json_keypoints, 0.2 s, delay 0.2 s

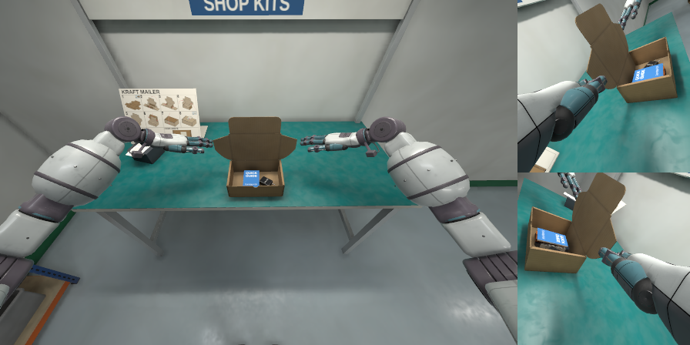R 744 -295 926, 9 11 -99, 61 78 14, 36, tips 76 127 91, 38 177 119, 6 190 126. L 737 316 925, 8 -11 -99, -58 80 -14, 35, tips 72 -128 91, 38 -177 119, 6 -189 126. Base. Head 0 48. Camera 186 1 1457, 67 0 -74, 0 -100 0
{"right": {"points": [732.9, -308.4, 1044.9, 726.4, -316.8, 922.1, 760.9, -273.3, 930.1], "thumb": [75.9, 126.9, 91.3], "index": [37.7, 177.2, 119.0], "middle": [6.0, 189.7, 125.7]}, "left": {"points": [726.8, 329.1, 1044.3, 721.0, 338.1, 921.7, 752.5, 294.0, 929.1], "thumb": [72.3, -128.3, 91.4], "index": [37.5, -177.4, 119.5], "middle": [6.3, -189.4, 125.9]}, "base": [0.0, 0.0, 0.000], "head": [0.000, 0.836]}

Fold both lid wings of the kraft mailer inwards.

{"right": {"points": [746.6, -309.3, 1030.5, 740.9, -318.0, 907.8, 774.2, -274.3, 915.7], "thumb": [74.4, 127.9, 91.6], "middle": [6.1, 189.2, 126.1]}, "left": {"points": [742.4, 329.7, 1033.2, 737.3, 338.4, 910.5, 770.7, 295.8, 918.3], "thumb": [72.1, -128.4, 91.3], "index": [37.6, -177.5, 119.3], "middle": [6.1, -189.5, 125.8]}, "base": [0.1, -0.1, 0.000], "head": [0.000, 0.834]}
